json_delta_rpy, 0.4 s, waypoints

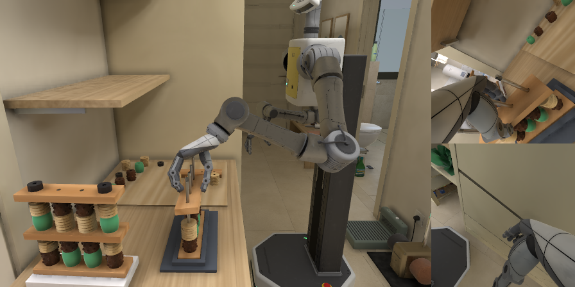R 222 -246 842, -38 0 -93, 93 2 -38, 104, tips 9 -10 133, 25 112 135, 7 113 135, -11 113 131. L 527 647 1043, 4 36 -93, -100 -2 -5, 48, tips 14 -20 134, 23 -84 136, 7 -82 136, -11 -76 131. Base. Camera 446 1360 1400, 2 -95 -31, -100 -2 -1

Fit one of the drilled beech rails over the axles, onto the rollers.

{"right": {"position": {"x": 0.2, "y": 0.2, "z": 0.2}, "rotation": {"roll": -0.1, "pitch": 0.0, "yaw": 0.0}, "index": {"index_x": 0.0, "index_y": -0.1, "index_z": 0.0}, "middle": {"middle_x": 0.0, "middle_y": -0.1, "middle_z": 0.0}, "ring": {"ring_x": 0.0, "ring_y": -0.1, "ring_z": 0.0}}, "left": {"position": {"x": 0.1, "y": -0.2, "z": -14.4}, "rotation": {"roll": -0.1, "pitch": 0.4, "yaw": 0.1}, "grip": 0.31, "thumb": {"thumb_x": 2.9, "thumb_y": -29.7, "thumb_z": -7.9}, "index": {"index_x": -0.3, "index_y": 20.6, "index_z": -4.2}, "middle": {"middle_x": -0.6, "middle_y": 9.8, "middle_z": -3.2}, "ring": {"ring_x": 0.0, "ring_y": -1.1, "ring_z": 0.0}}, "base": {"forward": 0.0, "left": 0.1, "turn_left": 0.0}}
